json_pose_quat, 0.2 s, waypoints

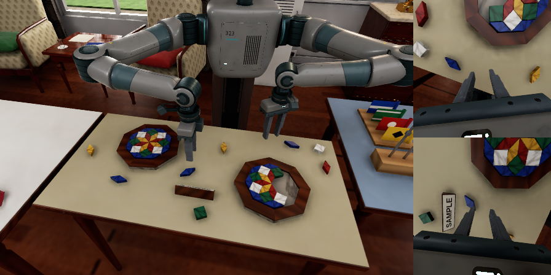R 527 -204 71, 1 1 -100, -98 17 -1, 41. L 418 112 70, 0 0 -100, 36 -93 0, 40. Base. Camera 1112 -145 695, -73 0 -68, -1 100 1
{"right": {"position": [0.527, -0.204, 0.071], "rotation": [0.004, -0.642, 0.766, 0.000], "gripper": 0.041}, "left": {"position": [0.418, 0.112, 0.070], "rotation": [0.000, -0.983, -0.185, 0.001], "gripper": 0.040}, "base": [0.000, 0.000, 0.000]}

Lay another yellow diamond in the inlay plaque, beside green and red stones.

{"right": {"position": [0.516, -0.276, 0.071], "rotation": [0.000, -0.629, 0.777, 0.000]}, "left": {"position": [0.422, 0.079, 0.068], "rotation": [-0.002, -0.983, -0.185, 0.001]}, "base": [-0.001, 0.000, 0.000]}
